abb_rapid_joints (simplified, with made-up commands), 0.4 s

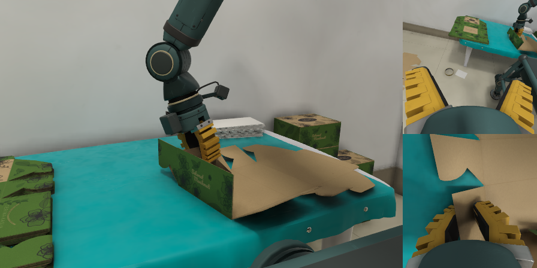R joints 108 96 42 57 -90 51 -54, 26 -597 377, -29 18 -94, -23 94 25, 11. L joints 42 88 21 87 25 38 33, 463 58 572, -2 -92 -39, -100 0 5, 87. Torso joints 32. Camera 277 -23 604, -38 -88 -28, -92 39 -1
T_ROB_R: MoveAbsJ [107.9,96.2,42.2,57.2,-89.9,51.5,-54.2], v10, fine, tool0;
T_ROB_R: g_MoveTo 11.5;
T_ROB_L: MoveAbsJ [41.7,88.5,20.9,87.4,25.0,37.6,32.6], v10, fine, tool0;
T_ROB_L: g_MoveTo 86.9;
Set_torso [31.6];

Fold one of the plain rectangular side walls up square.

T_ROB_R: MoveAbsJ [111.5,92.6,39.9,69.1,-98.3,48.0,-42.3], v150, fine, tool0;
T_ROB_R: g_MoveTo 0.0;
T_ROB_L: MoveAbsJ [41.7,88.3,21.0,87.6,25.1,37.6,32.6], v10, fine, tool0;
T_ROB_L: g_MoveTo 87.0;
Set_torso [30.5];
